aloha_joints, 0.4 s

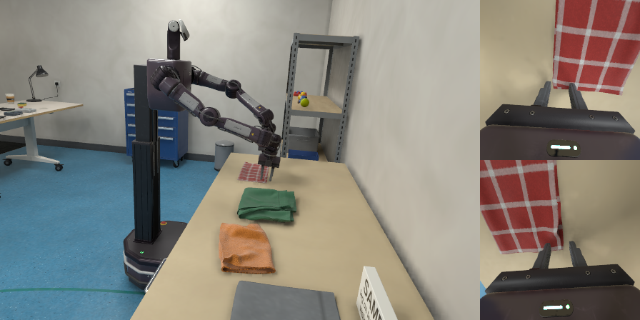R joints 53 5 -8 25 -51 -78 -39, 628 -200 824, -9 0 -100, 100 -1 -9, 37. L joints 81 -3 -128 36 -57 22 48, 618 83 826, 3 0 -100, -100 2 -3, 36. Torso joints 797. Base. Camera 668 -1842 1417, -11 95 -29, 99 13 6
[1.407, -0.048, -2.235, 0.621, -0.991, 0.380, 0.836, 0.33, 0.928, 0.085, -0.143, 0.437, -0.893, -1.363, -0.675, 0.33, 0.797, 0.000, 0.000, 0.000]

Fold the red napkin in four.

[1.445, 0.037, -2.182, 0.782, -0.926, 0.208, 0.889, 0.38, 0.887, 0.103, -0.160, 0.545, -0.922, -1.334, -0.632, 0.37, 0.797, 0.000, 0.000, 0.000]
